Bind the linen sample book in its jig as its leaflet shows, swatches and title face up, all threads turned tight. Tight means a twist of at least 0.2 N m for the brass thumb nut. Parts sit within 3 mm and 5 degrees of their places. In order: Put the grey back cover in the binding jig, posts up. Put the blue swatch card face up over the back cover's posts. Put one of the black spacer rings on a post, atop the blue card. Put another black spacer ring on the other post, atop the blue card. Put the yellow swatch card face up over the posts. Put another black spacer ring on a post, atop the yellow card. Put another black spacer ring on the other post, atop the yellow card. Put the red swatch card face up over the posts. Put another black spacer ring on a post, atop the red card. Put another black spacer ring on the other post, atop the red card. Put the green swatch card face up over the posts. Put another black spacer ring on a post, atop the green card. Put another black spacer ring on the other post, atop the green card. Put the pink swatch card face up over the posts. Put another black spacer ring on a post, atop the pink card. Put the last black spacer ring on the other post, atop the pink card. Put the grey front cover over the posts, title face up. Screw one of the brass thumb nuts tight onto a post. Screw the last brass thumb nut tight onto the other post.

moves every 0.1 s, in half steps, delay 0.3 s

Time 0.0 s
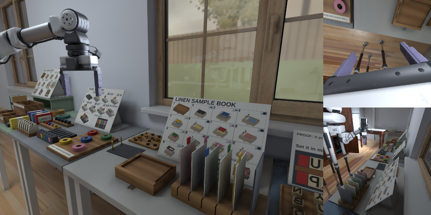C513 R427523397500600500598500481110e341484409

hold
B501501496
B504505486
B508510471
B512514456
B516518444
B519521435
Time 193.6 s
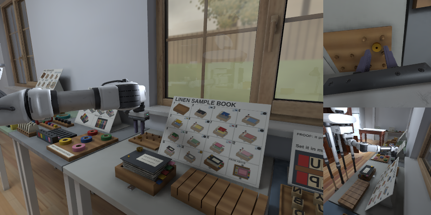C513 R463590481500600500413500550033e467523390

R503530500
R501522502
R500516500
R499512498
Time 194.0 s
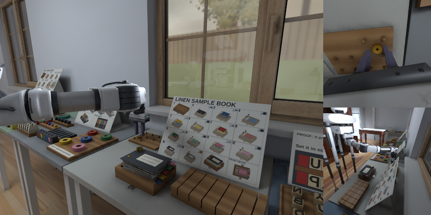C513 R464594481500600500413500550033e467525390

hold
R500502500
hold
R500500500500500500480
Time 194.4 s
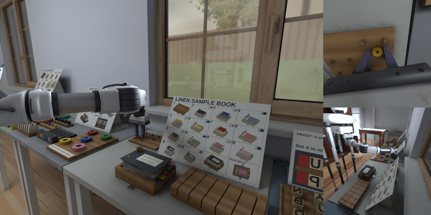C513 R464597481500600500413500550033e467526391

hold
hold
hold
hold
hold
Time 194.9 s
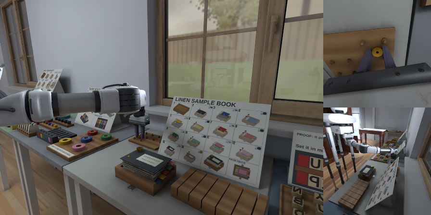C513 R464597481500600500413500550025e467526391

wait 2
R500476497500494500500
R500452487500484500500
R502440462500456500500
R502444435500426500500
R503450421500410500500
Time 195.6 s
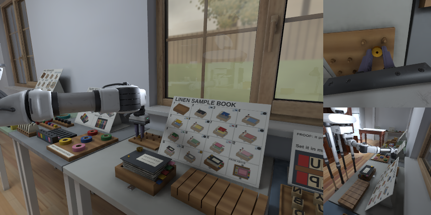C513 R464591479501600500409500543025e468524389

R503454418500406500500
R501460418498404501500
R501464418497404500500e517488422
R501472418499404498500e515496422
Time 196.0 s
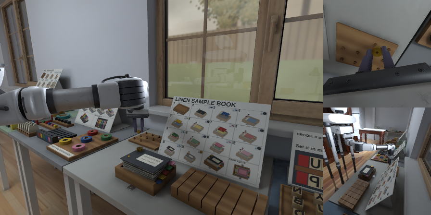C513 R464582465501600501401501489025e473518374

R503480418500406500500
R503488418498406501500
R503496418497404500500
R501502418499404498500
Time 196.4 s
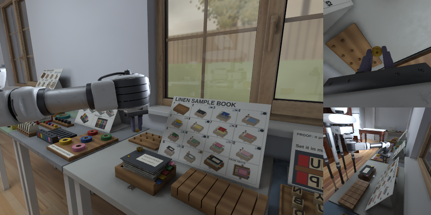C513 R465576449501600501430501429025e476516358

R501504418500404500500
R502504419498406501500
R505504420497406500500
R503504418499404498500
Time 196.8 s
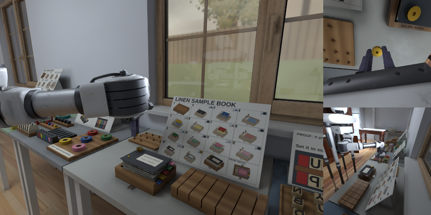C513 R465575432500600501490501400025e477517341

R502502419500404500500
R500500421500408500500
R502502425499412498500
R502502438499426498500
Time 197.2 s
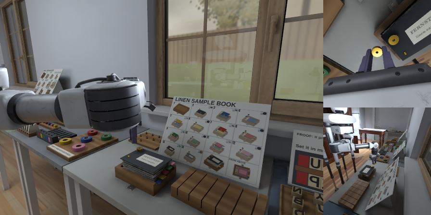C513 R466576415500600501555500416025e474519324

R501500455498446501500
R500500476498470501500
hold
hold
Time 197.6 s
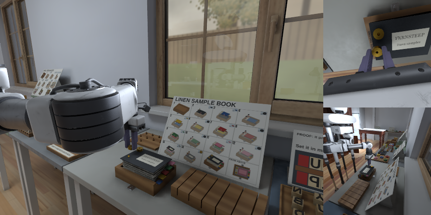C513 R466576402500600500589500455025e469520311

hold
R495506488
R490514479498500501500
R492516481
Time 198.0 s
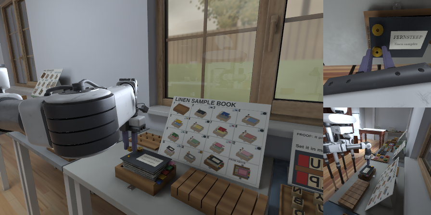C513 R466576401500600500591500459025e468520310

R496512493
R500508500
R498506501
R500506500
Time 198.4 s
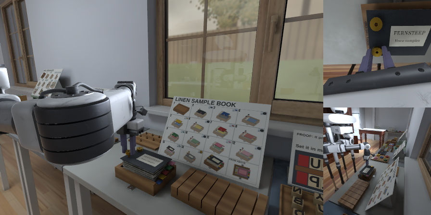C513 R465579398499600499591500460025e467521307

R500506500
hold
hold
R501502502500546500500e500506497
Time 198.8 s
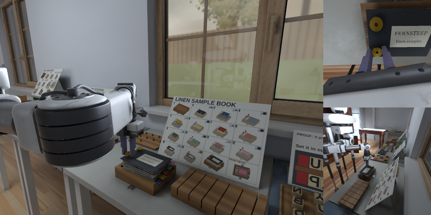C513 R465580398499600499591500460025e467522307

R501502502500592500500
R501502502500614500500
R501502502500616500500
R500502500500616500500
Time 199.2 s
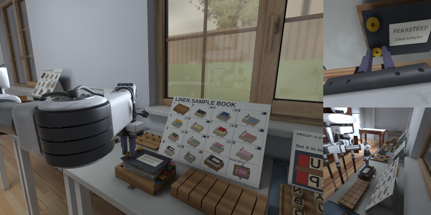C513 R465580398499600499575500434025e467522307

R500502500500616500500e499496498
R500502500500616500500
R500502500497616500500
R500502500497616500500e502498499
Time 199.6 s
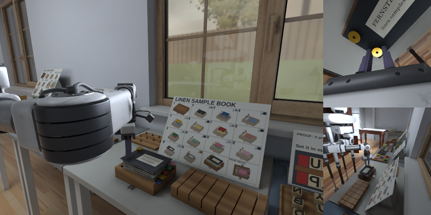C513 R465580398499600500493500400025e467521307

R500502500500616500500
R500502500500616500500
R500502500500614500500
R500502500498614501500
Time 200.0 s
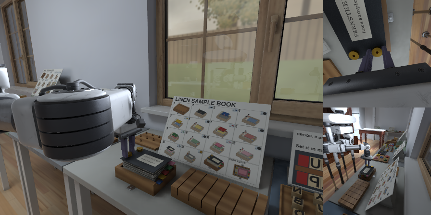C513 R465580398499600499429499430025e467520307

R500502500498616501500e501498504
R500502500498616501500
R500502500500616500500
R500502500499616498500
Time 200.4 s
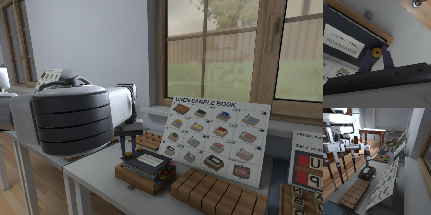C513 R465580398499600499400499504025e467518307

R500502500497616500500
R500502500498614501500e500496500
R500502500500614500500
R500502500500616500500
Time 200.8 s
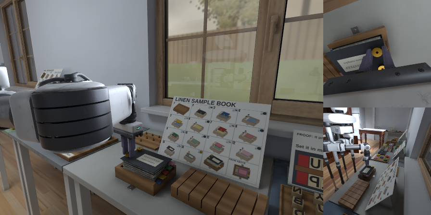C513 R465580398499600499443500582025e467516307

R500502500500616500500
R500502500498616501500e500496500
R500502500498614501500
R500502500497614500500
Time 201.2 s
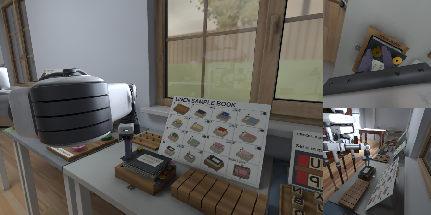C513 R465580398499600500522500598024e467515307

R500502500497608500510
R500502500500576500506
R500502500500540500500
R500500500
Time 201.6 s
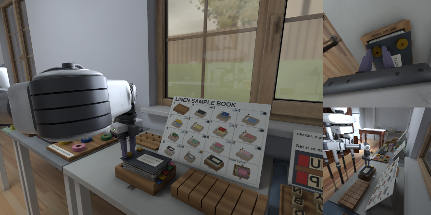C513 R465580398499600499579501561025e467513308

hold
hold
hold
hold
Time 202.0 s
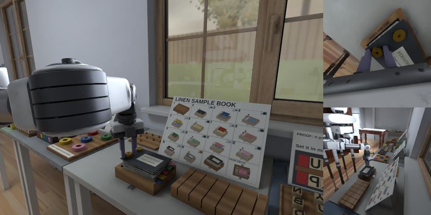C513 R465581398499600499589501546031e467512308

R500500500500454500500e502512499
R500500500500410500500
R500500500500388500500
R500500500500386500500
R500500500501384502500
R501500502503384500500
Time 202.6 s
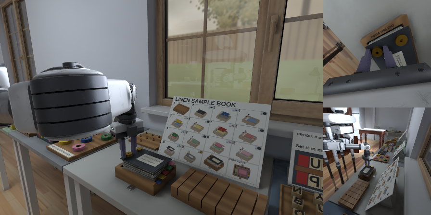C513 R465581398499600499564501577031e467514307

R501500502502384499500e500514494
R500500500502384499500
R499500498500384500500
R499500498500386500500
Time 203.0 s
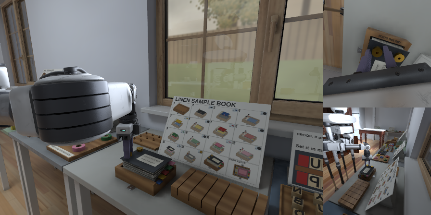C513 R465581398499600500487500599031e467516307

R500500500500386500500
R500500500500384500500e501512502
R500500500500384500500
R500500500501384502500
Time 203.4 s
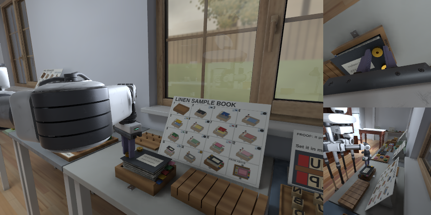C513 R465581398499600499418500558031e467517307

R500498500501386502500
R500500500500386500500
R500500500502386499500
R500500500502384499500
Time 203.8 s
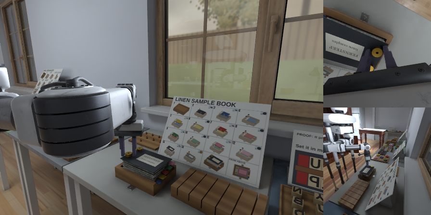C513 R465581398499600499402499479031e467519307

R500500500500384500500e501514502
R500500500500384500500
R501500502501386502500
R500500500500386500500
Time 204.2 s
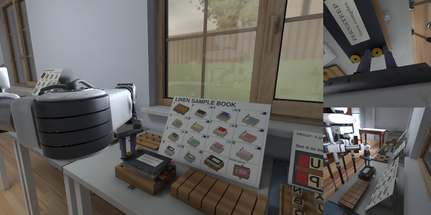C513 R465580398500600499457499410031e467521307

R500500500500384500500
R500500500500384500500
R500500500500386500500
R500500500500392500482
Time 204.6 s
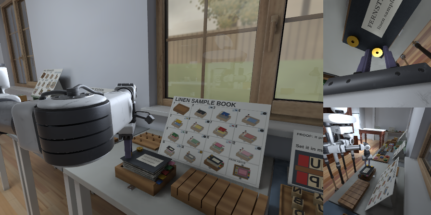C513 R465580398500600499527499404031e467522307

R500500500500424500500
R500500500500462500500
R500500500500486500500
hold
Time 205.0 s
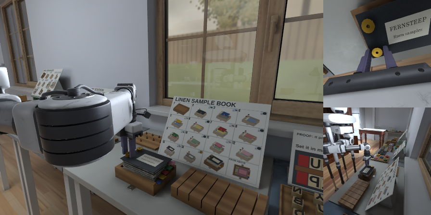C513 R465580398499600499589500454031e467522307

hold
hold
hold
R500500500500546500500e500506500
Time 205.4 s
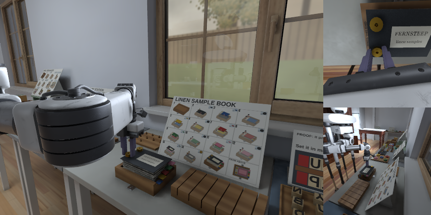C513 R465580398499600499592500460025e467522307

R500500500500592500500
R500500500500614500500
R500500500500614500500
R500500500500616500500
R500500500500616500500e500498503
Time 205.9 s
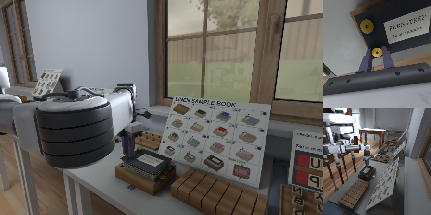C513 R465580398499600499560500420025e467522307

R500500500498616501500
R500500500498616501500
R500500500500616500500
R500500500499614498500e500494500
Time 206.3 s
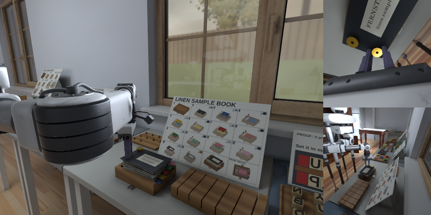C513 R465580398499600500482499402025e467521307

R500500500497614500500
R500500500498616501500
R500500500500616500500e500496503
R500500500500616500500
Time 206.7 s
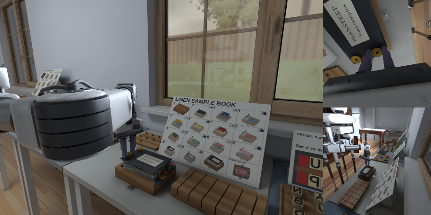C513 R465580398499600499411499455025e467520307

R500500500500614500500
R500500500500614500500
R500500500498616501500
R500500500498616501500e500494500
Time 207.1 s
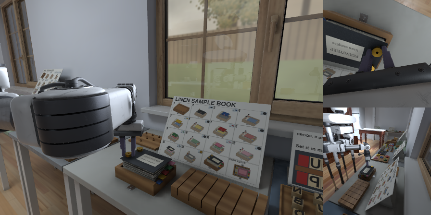C513 R465581398499600500406500534024e467518307

R501500502499616498500
R501500502499616498500
R500500500500616500500e500496503
R500500500500614500500
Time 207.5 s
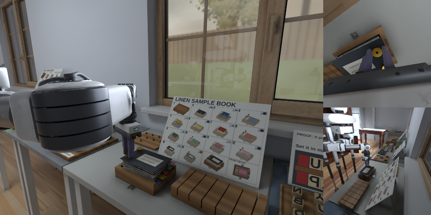C513 R465581398499600500452500588025e467517307

R500500500498614501500
R500500500498616501500
R500500500498616501500
R500500500497608500510
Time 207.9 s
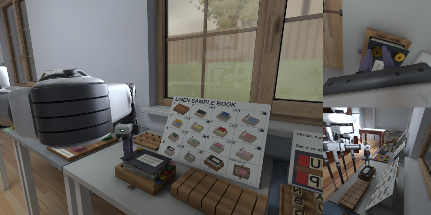C513 R465581398499600500531500595025e467515307

R500500500497576500506
R500500500500538500500
R500500500500512500500
hold
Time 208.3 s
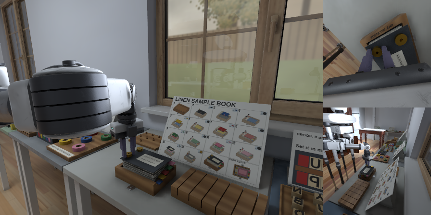C513 R465581398500600499587501549029e467512308

hold
hold
hold
hold
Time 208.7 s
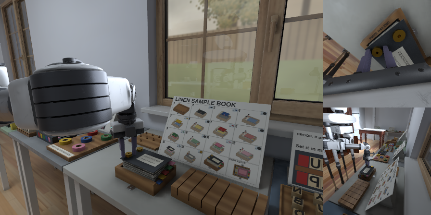C513 R465581398500600499589501546030e467512308

R500500500501456502500e500514500
R500500500501410502500
R502500499500386500500
R502500499502384499500
R500500500502384499500
R500500500500386500500e502514499
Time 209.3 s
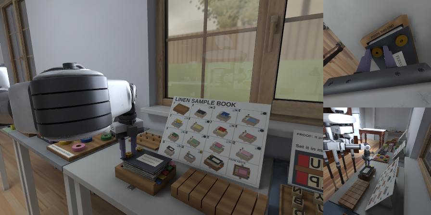C513 R465581398499600499563501577030e467514307

R498500501500386500500
R500500500500386500500
R500500500500384500500
R500500500500384500500
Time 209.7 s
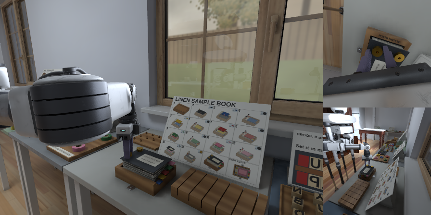C513 R465581398499600499487501599030e467517307

R500500500501384502500
R500500500501386502500
R500500500501386502500
R500500500502384499500e500512500
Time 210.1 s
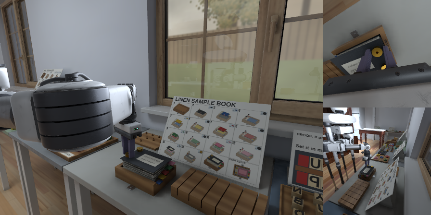C513 R465581398500600499418500558030e467518307

R500500500502384499500
R500500500500384500500
R500500500500386500500
R500500500501386502500
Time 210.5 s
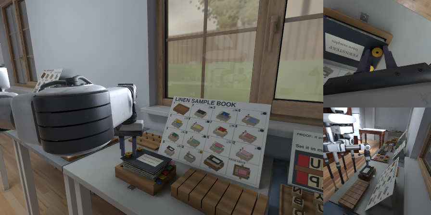C513 R465581398499600499402499479030e467520307

R500500500501384502500
R500500500500384500500
R500500500502384499500e500512500
R500500500502386499500
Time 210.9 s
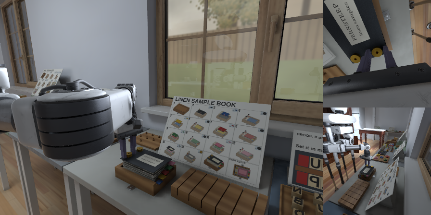C513 R465581398499600499448499415030e467520307

R500500500500386500500
R500500500500384500500
R500500500500384500500
R500500500500392500483
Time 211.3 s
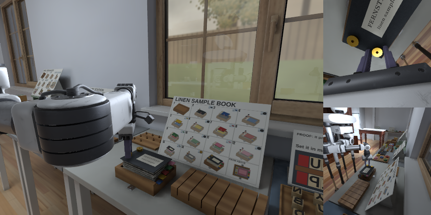C513 R465581398500600500537500407030e467522307

R500500500500424500500
R500500500500462500500
R500500500500488500500
hold
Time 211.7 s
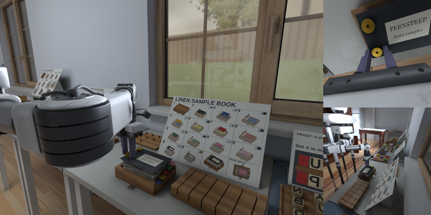C513 R465581398500600499587500451030e467522307

hold
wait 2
R500500500500546500500e500506500
R500500500500590500500
R500500500500614500500
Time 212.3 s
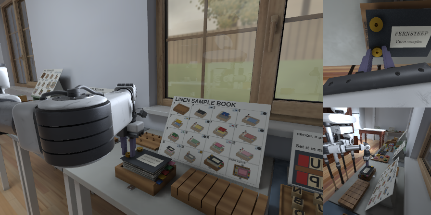C513 R465581398499600499591500459025e467522307

R500500500498614501500
R500500500498616501500
R500500500500616500500e500498503
R500500500499616498500
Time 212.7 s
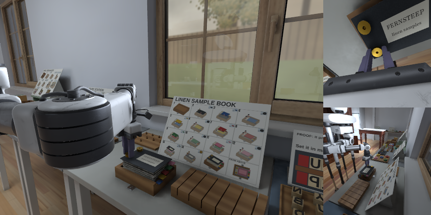C513 R465581398500600500551500414025e467522307

R500500500499614498500
R500500500498614501500
R500500500498616501500
R500500500500616500500e500500503
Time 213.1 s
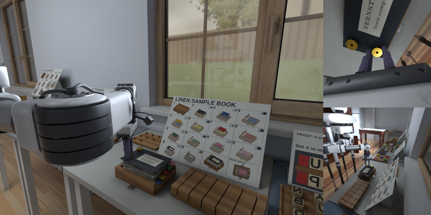C513 R465581398500600499472499404025e467521307

R500500500500616500500
R500500500500616500500
R500500500500614500500
R500500500498614501500
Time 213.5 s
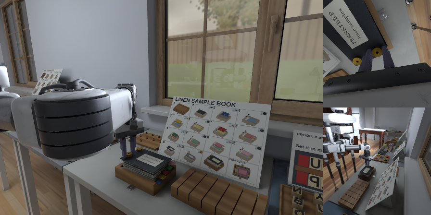C513 R465581398499600499411499455025e467520307

R500500500498616501500
R500500500497616500500e501494502
R500500500499616498500
R500500500499616498500
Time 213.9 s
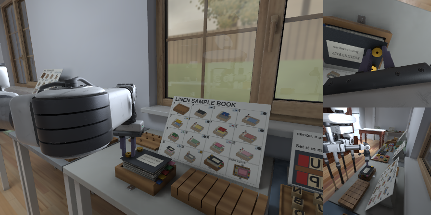C513 R465581398499600500406499534025e467518307

R500500500500614500500
R500500500498614501500
R500500500498616501500e500494500
R500500500497616500500
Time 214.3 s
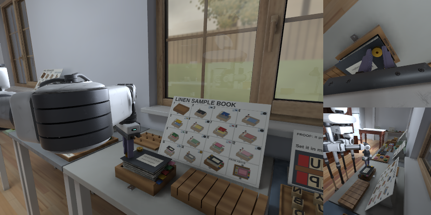C513 R465581398499600500461500592025e467516307

R500500500499616498500
R500500500499614498500e500492500
R500500500500608500510
R500500500500576500506
